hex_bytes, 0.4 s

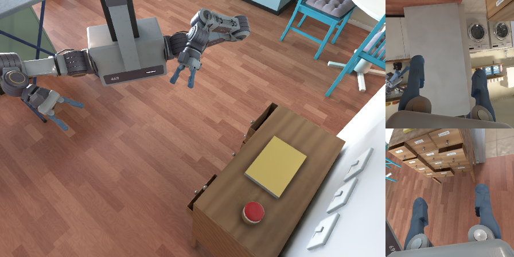R -382 641 478, 78 59 -23, -41 19 -89, 72. L -31 641 634, -34 53 -78, 76 -34 -56, 72. Base. Camera 836, 1 83 56, 100 -1 0

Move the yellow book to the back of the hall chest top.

8008008008008008000008008008008008008000008AB84E559
